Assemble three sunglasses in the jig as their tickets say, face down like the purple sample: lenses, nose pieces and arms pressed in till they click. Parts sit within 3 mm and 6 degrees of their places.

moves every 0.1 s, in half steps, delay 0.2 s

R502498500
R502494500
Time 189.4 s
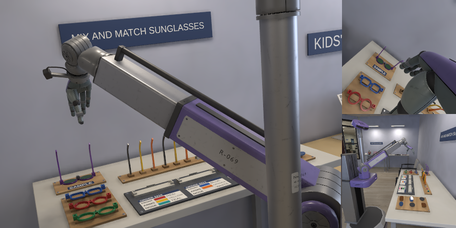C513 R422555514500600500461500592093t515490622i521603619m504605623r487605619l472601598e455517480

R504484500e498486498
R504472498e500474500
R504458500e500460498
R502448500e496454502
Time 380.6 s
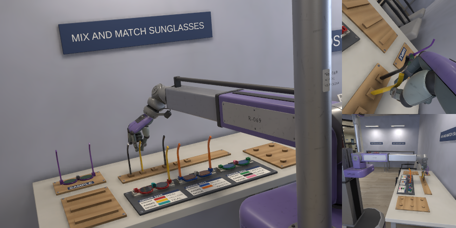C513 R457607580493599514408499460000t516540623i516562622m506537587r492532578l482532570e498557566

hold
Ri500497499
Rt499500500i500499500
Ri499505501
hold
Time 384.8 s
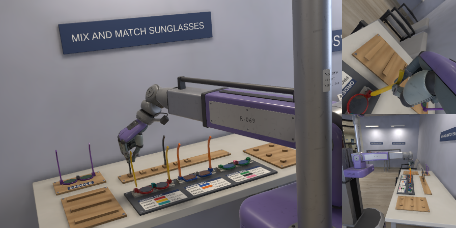C513 R456600533493599513409499459000t516546620i517560622m507533571r492529564l483531557e499551521

R502502498
R502502498
R502504498
R502506498
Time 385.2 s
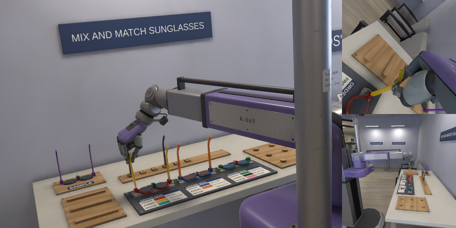C513 R455601532493599513409499459000t516546620i517560622m507533570r492529564l483531557e499552521

R502506500
R502504500
hold
R504498498
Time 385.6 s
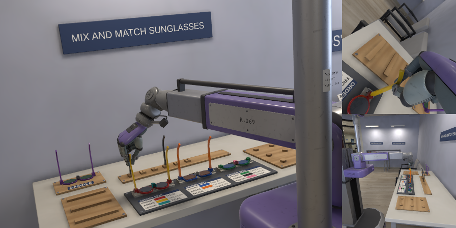C513 R455603532493599513409499459000t516546620i517560622m507533570r492529564l483531557e499553521

hold
hold
hold
R510500505494500505500
R515504509489500511500
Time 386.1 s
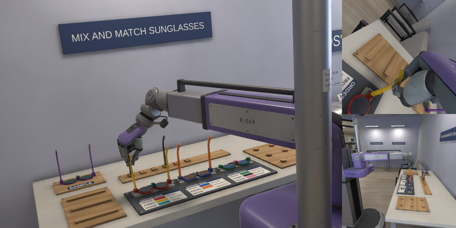C513 R455603532493599513409499459000t516546620i517560622m507533570r492529564l483531557e499553521

R513512509491500509500
R506518504
R502516500
R502514500500500500500
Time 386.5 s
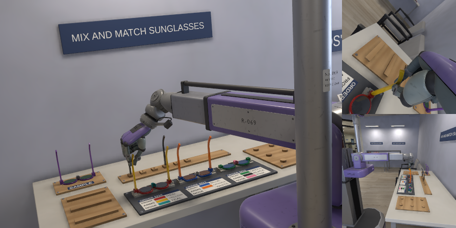C513 R457604533488599508409492459000t516546619i517560622m507533570r492529564l483531557e502556524

Rt504520489
hold
Rt503515493i502482494
R502508502t501505498i501494499
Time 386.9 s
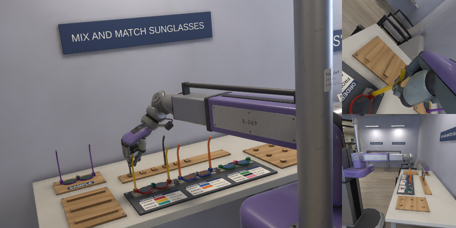C513 R457605533487599508409491459000t516547619i516561622m507533570r492529564l483531557e502557524

R502506502t500499500i501500500m500500501r500499500
R500504502i501500500m500500501r500500501
R500500500t500499500m500500499r500500499
R502494500t500499500i500501500m500500499r500500499
R502490500t500498500i500502500
